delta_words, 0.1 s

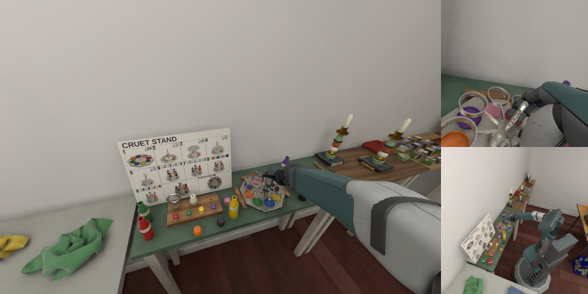R 200 505 457, -23 96 13, 35 -4 94, 48, tips 15 15 124, 24 77 126, 6 80 124. Base. Camera 571, 0 55 83, 100 0 0

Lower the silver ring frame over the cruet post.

R left 1 up 20 away 1 tipaway 0 close 8t501509499i499496499m500497500 B500500500
